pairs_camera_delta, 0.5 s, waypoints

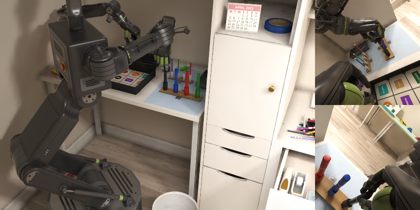R 41 -193 1873, 0 84 55, -27 53 -81, 7, tips 16 35 124, 24 56 126, 6 57 125, -10 41 61, -22 40 56. L -131 -312 1961, 1 84 54, -97 -13 22, 7, tips 15 -31 124, 15 -63 125, 6 -43 75, -10 -40 66, -21 -39 60. Base. Camera 1006, 0 -84 -55

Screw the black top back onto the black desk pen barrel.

R: position x=+0 y=+1 z=+0 rotation rx=+0.0 ry=+57.7 rz=+37.7 grip=-7 thumb thumb_x=+1 thumb_y=+8 thumb_z=-2 index index_x=-1 index_y=-7 index_z=-2 middle middle_x=+0 middle_y=-2 middle_z=-1 ring ring_x=+0 ring_y=+2 ring_z=-5 little little_x=+0 little_y=+2 little_z=-4 | L: position x=+0 y=+0 z=+0 grip=+1 thumb thumb_x=-1 thumb_y=+1 thumb_z=+0 index index_x=+0 index_y=+0 index_z=+0 middle middle_x=+0 middle_y=+0 middle_z=+0 ring ring_x=+0 ring_y=+0 ring_z=+0 little little_x=+1 little_y=+0 little_z=+0 | base forward=+0 left=+0 turn_left=+0.0
